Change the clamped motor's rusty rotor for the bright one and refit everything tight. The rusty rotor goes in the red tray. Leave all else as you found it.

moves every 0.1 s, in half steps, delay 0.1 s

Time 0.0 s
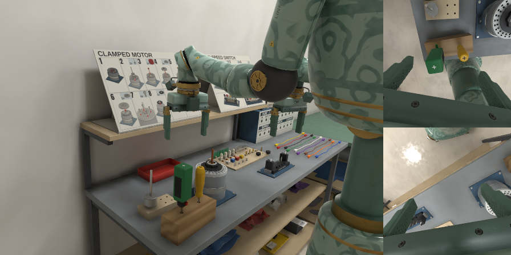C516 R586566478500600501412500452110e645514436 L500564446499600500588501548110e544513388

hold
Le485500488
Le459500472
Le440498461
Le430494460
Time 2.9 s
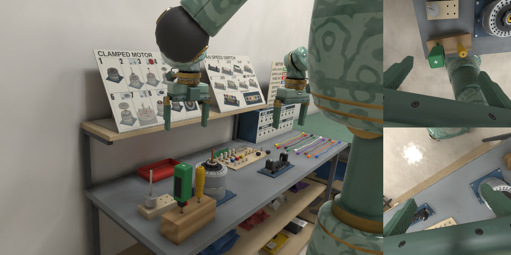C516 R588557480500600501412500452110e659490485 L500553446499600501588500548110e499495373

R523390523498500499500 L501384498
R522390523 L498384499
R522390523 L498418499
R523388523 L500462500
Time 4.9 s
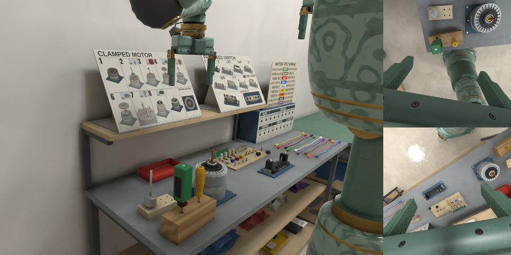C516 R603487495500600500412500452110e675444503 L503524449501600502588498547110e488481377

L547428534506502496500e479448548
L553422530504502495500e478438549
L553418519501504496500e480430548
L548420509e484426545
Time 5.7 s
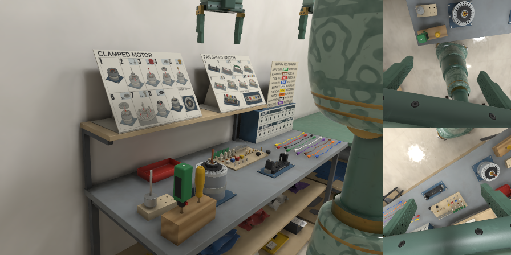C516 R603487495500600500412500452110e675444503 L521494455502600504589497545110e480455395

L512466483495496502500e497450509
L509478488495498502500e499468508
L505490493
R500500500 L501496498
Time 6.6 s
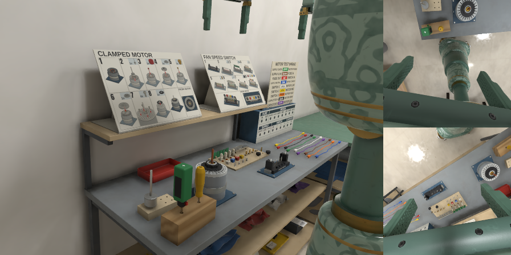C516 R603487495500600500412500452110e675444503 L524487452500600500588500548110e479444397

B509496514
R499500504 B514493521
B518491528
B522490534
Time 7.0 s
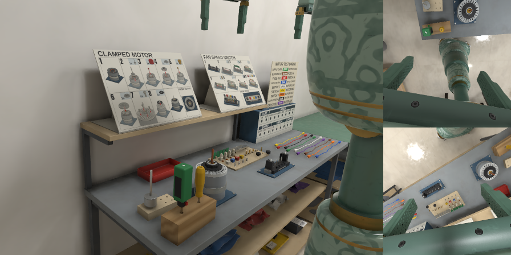C516 R599487498500600500414500449110e671444509 L522487452500600500586500551110e479444396

B524489538
B526488541
B527487542
B528487542
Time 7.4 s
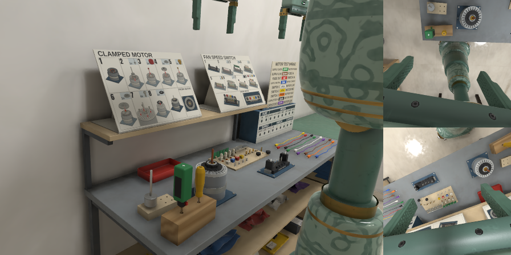C516 R587487508500600500420500440110e657444526 L515487454500600500580500560110e478444393

B527488541
B524489537
B522490534
B519491528
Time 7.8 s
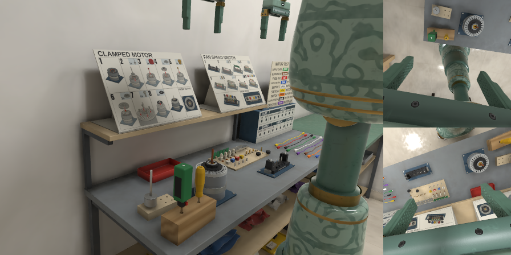C516 R573487518500600500428500431110e640444543 L507487455500600500572500569110e478444390

B514493522
B510495515
B505498508
hold
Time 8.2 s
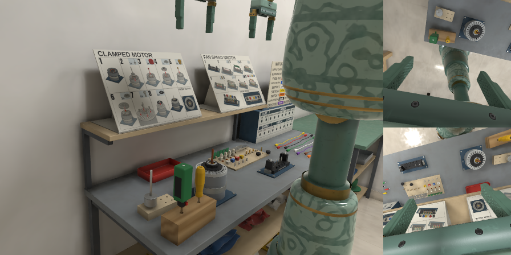C516 R564487522500600500433500426110e629444552 L503487455500600500568500574110e478444388

hold
hold
hold
hold
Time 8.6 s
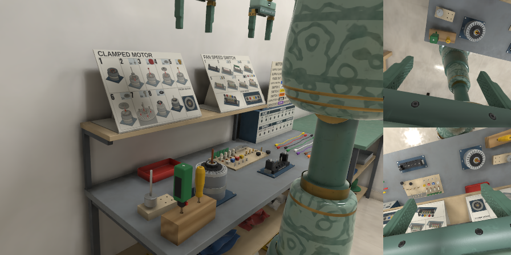C516 R563487521500600500433500426110e628444553 L503487455500600500567500574110e478444388

hold
R501504498 L501504498
R501512498e502496501 L501512498e498496499
R501520498e503496503 L501520498e499496497
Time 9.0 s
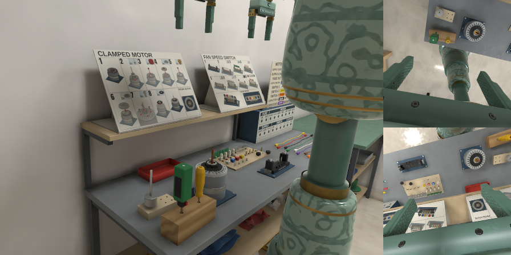C516 R563488522500600500433500426110e628444552 L503488455500600500567500574110e478444388

R500526500e501506503 L500526500e499506497
R500534500e502518501 L500534500e498516499
R502542501e502528501 L500542500e499526497
R500546500e502532501 L501546498e499532497
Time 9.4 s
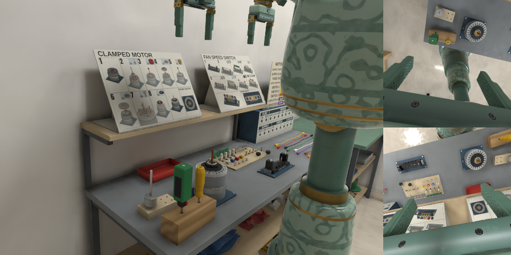C516 R563494522500600500433500426110e629446553 L503494455500600500567500574110e478445388

R501552498e502536501 L501554498e499536497
R501552498e500536500 L501552498e498536499
R500548500e502536501 L500546500e499538502
R500546500e500538500 L500544500e498538499
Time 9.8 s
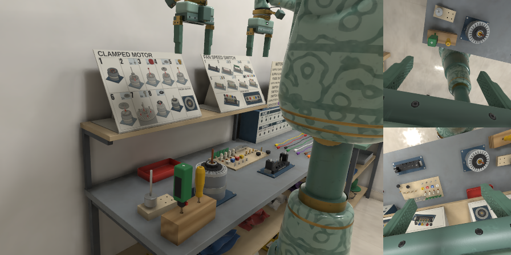C516 R563504521500600500433500426110e629453553 L503505455500600500567500574110e478453387

R501542498e500536500 L500542500e497534501
R503540499e500534500 L501542498e499536502
R503538499e502534501 L503540499e497536501
R500542500e500536500 L501542498e497536501
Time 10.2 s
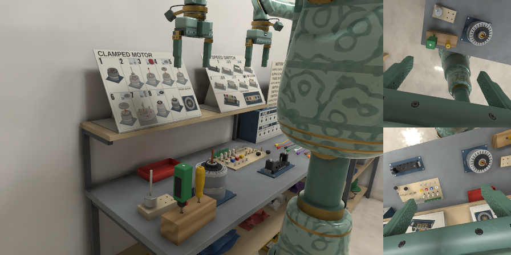C516 R563514522500600500433500426110e629461553 L503514455500600500567500574110e478460387

R500542500e499536502 L500540500e500534500
R500540500e499534502 L500540500e499534502
R501538498e499534502 L502538501e499534502
R501540498e499536502 L501540498e499534502
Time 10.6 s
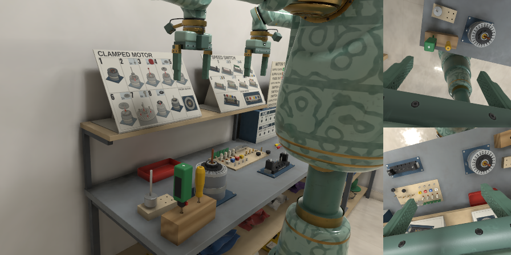C516 R563523522500600500433500426110e629468553 L503523455500600500567500574110e477468387

R500536500e499532502 L501536498e497532501
R500538500e499534502 L500538500e497536501
R500544500e499540502 L500544500e497540501
R500540500e499538502 L500542500e497536503
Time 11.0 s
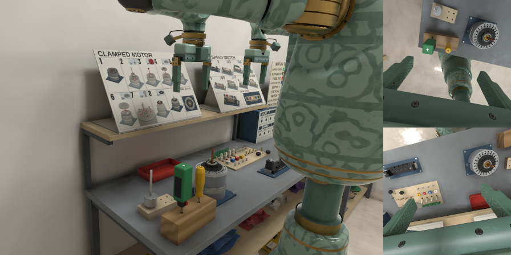C516 R563531522500600500433500426110e628475554 L503531455500600500567500574110e477475388

R500540500e499536502 L500540500e497534501
R503534499e499532502 L503534499e497532501
R503534499e499530502 L501532498e497530501
R500538500e499534502 L501538498e497536503
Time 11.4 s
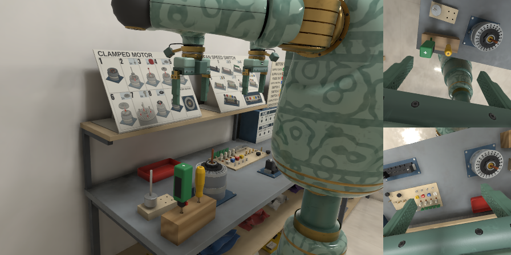C516 R563539522500600500433500426110e628483554 L503540455500600500567500574110e477483388

R500540500e499536504 L500540500e497538503
R500542500e499538504 L500542500e497538503
R501546498e499542504 L500546500e495540502
R501546498e497542503 L500548500e495542502
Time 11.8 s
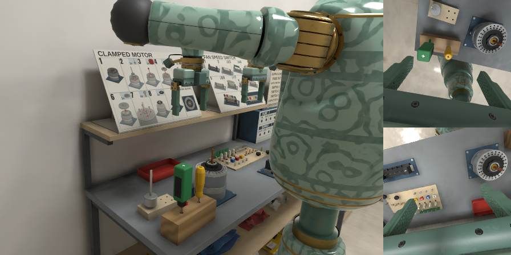C516 R563548522500600500433500426110e628490555 L503548455500600500567500574110e476490388

R500540500e499536504 L501540498e496534505
R500540500e499534504 L501538498e495534502
R503544499e498538506 L503542499e495540502
R500546500e498540506 L500546500e494542504
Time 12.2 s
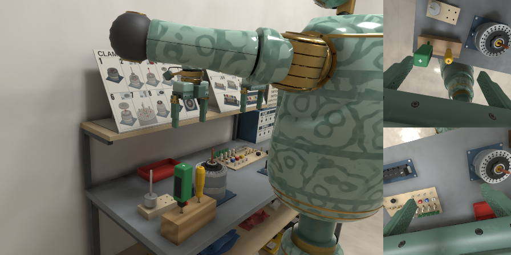C516 R563557522500600500433500426110e627498556 L503557455500600500568500574110e475498388

R500544500e496540505 L500544500e494540504
R500538500e498536506 L500538500e494534504
R501530498e498530506 L501530498e495530502
R501522498 L501522498
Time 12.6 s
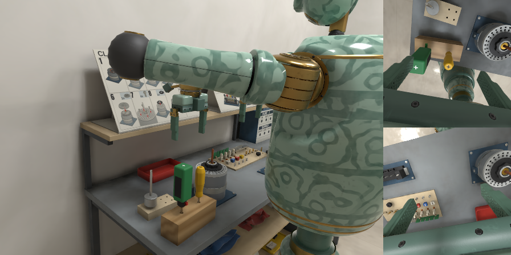C516 R563567522500600500433500426110e627507557 L503567455500600500568500574110e474506389

R503516499e499512502 L501516498e497512501
Re500502500 L503508499e501502504
R503504499 Le501500504
hold
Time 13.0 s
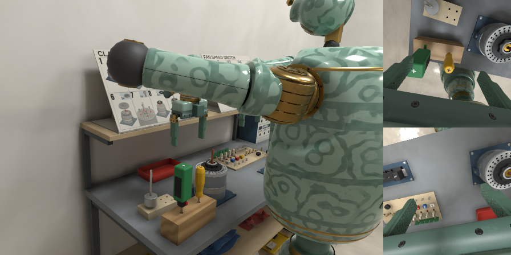C516 R564570522500600500433500426110e627510557 L503570455500600500567500574110e473509389

hold
hold
R495502496500502500460
R470514478500514500460
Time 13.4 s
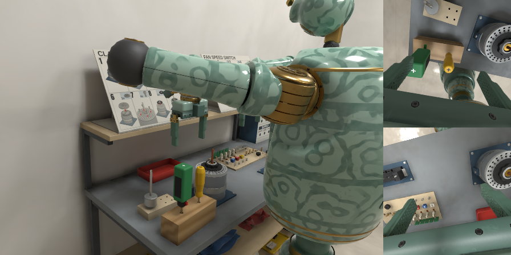C516 R563570522500600500433500426110e626510557 L503570455500600500567500574110e473509389

R443526458500528500472
R428532446500534500500
R424534445500534500500 L498500499
R426534446500534500500
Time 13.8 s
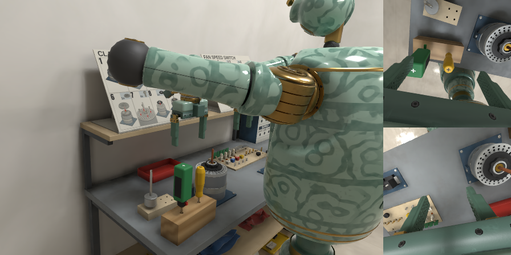C516 R553574515500600500422500438064e613509555 L503570455500600500567500574110e473509389

R426534446499536502500
R424534445499536502500
R424534445499536502500
R431532450499536502500
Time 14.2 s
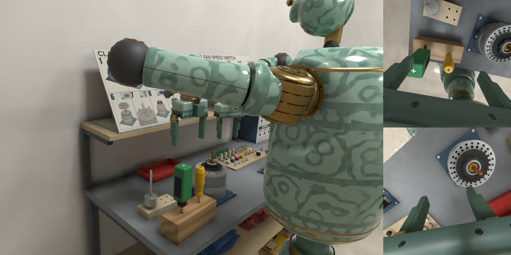C516 R538582503501600500409501459064e593511547 L503570455500600500567500574110e473509389

R443526458499532502500
R466516475499520502500
hold
R498500499
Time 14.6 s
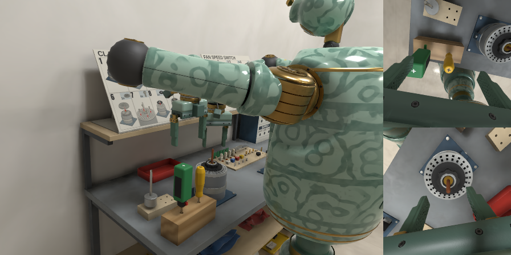C516 R526587495501600500402501480064e581513538 L503570455500600500567500574110e473509389

hold
R500504500
R501530498
R503558499e494546498
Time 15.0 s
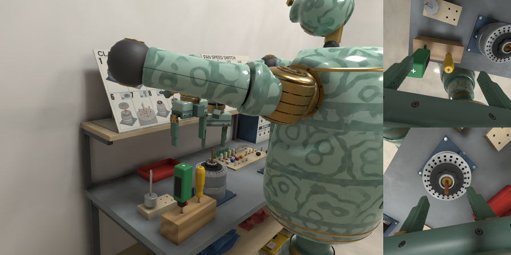C516 R525587495500600500402500480064e581513538 L503570455500600500568500574110e473509389

R503572499
R503568499
R503554499
R501538498
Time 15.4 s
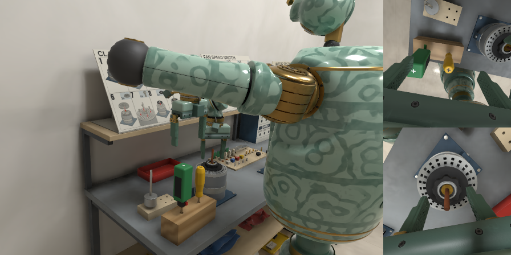C516 R526601495500600500402500480064e580523538 L503570455500600500567500574110e473509389

R500518500
hold
hold
hold
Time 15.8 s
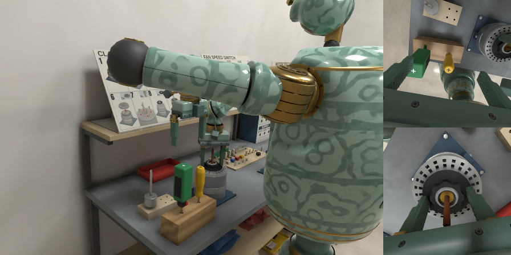C516 R526606495500600500402500480064e579526537 L503570455500600500567500574110e473509389

hold
R501500498500502500460
R501500498500502500460
R503500499500500500460
R503500499500500500490
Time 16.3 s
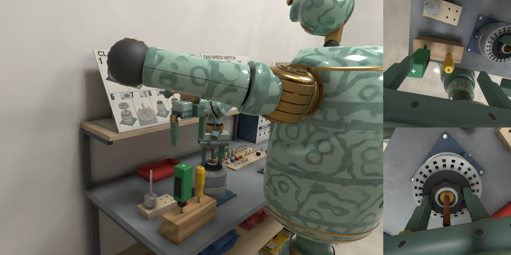C516 R525606495500600500402500481053e579526537 L503570455500600500567500574110e473509389

R503500499500500500490
R503500499500500500490
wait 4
R503500499500456500500
R503500499500412500500
R503500499500390500500
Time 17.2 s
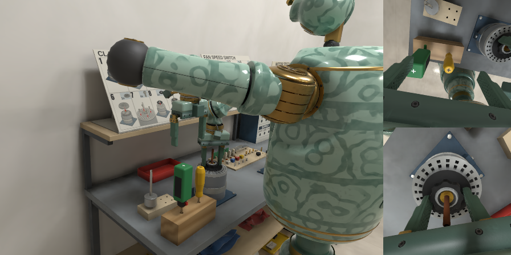C516 R525606495500600500408500462053e579527537 L503570455500600500567500574110e473509389

R504500499499386502500
R504500499499388502500
R504500499499390502500
R506500502499388502500
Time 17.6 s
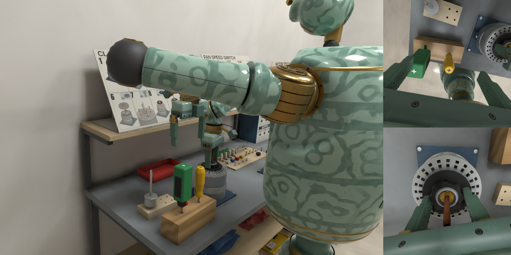C516 R525606494500600500463500407053e580531538 L502570455500600500567500574110e473509389

R506500502498388499500
R506500502498388499500
R505500504500388500500
R505500504500388500500
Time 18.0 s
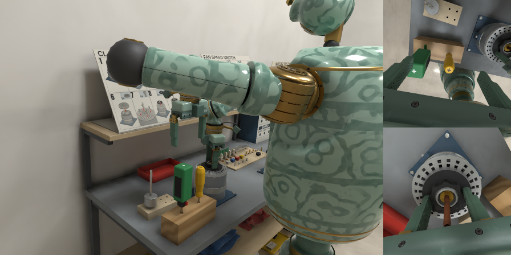C516 R525605494499600500541500409053e582536538 L503570455500600500567500574110e473509389

R505500504500390500500
R504500506500390500500e509526499
R504500506500388500500
R504500508500388500500
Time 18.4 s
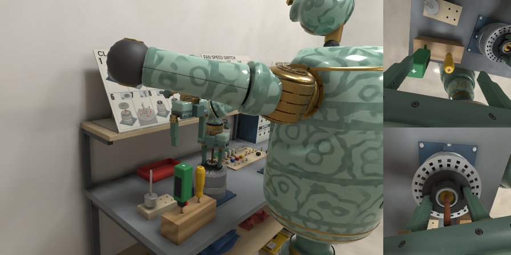C516 R525605494500600499594500466053e583540538 L503570455500600500567500574110e473509389

R504500508502390501500
R502500507501390503500
R502500507501390503500
R502500507501390503500
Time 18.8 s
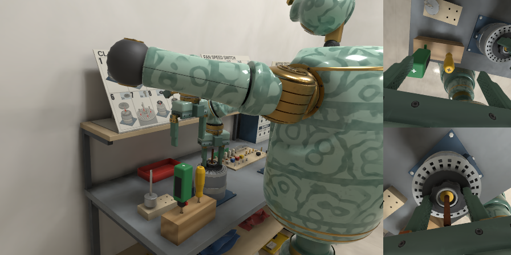C516 R526605494501600500590499545053e584544537 L503570455500600500567500574110e473509389

R500500506499390502500
R500500506499388504500
R500500506499388504500
R498500506497390503500e512528496
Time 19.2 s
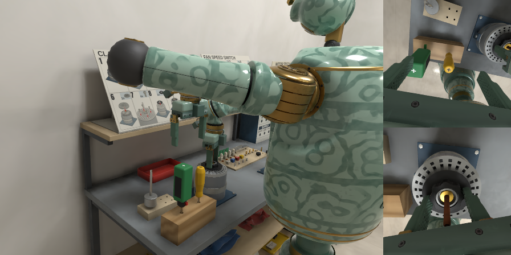C516 R526605494501600501531499595053e585547536 L503570455500600500568500574110e473509389

R499500504497390501500
R499500504497390501500
R499500504497396501500
R499500502497434501500 L500500500
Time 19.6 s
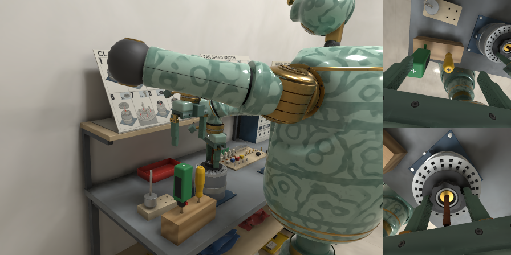C516 R526605494500600501454499589053e586552535 L503570455500600500568500574110e473509389

hold
hold
hold
R499500502498500499511
hold
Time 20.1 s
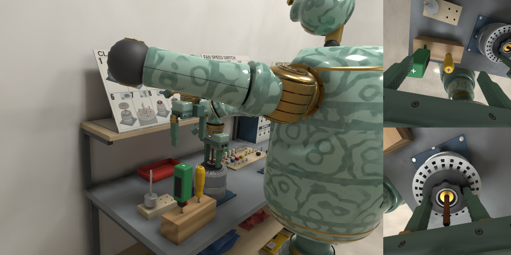C516 R526605494500600501437499578053e586553535 L503570455500600500568500574110e473509389

hold
hold
R501500498500524500500
R501500498500566500500
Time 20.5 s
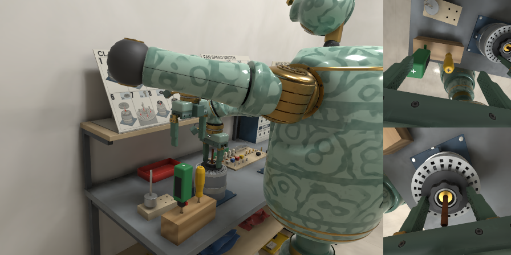C516 R526605495500600500437500578064e587553535 L503570455500600500567500574110e473509389

R500498500500596500500
R502498501501608498500
R503498499501608498500
R501498498501608498500e497486503
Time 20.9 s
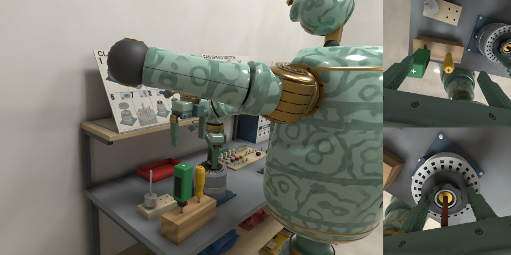C516 R526605495500600500493500600064e586550536 L503570455500600500567500574110e473509389

R500500500501610498500
R500500500500610500500
R500498500502610501500
R500498500503608499500
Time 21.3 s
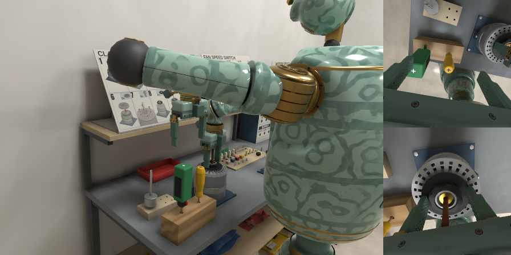C516 R526605495500600500567500575064e585547537 L503570455500600500567500574110e473509389

R501498498501608498500
R501500498501610498500
R502500501501610498500
R500498500500610500500
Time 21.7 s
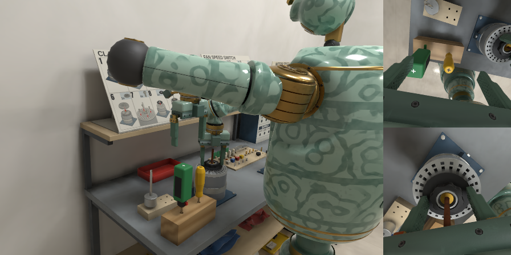C516 R526605495500600500600500505064e584542537 L503570455500600500567500574110e473509389

R501498498500610500500
R503498499500610500500e497486503
R500498500501608498500
R500500500501610498500
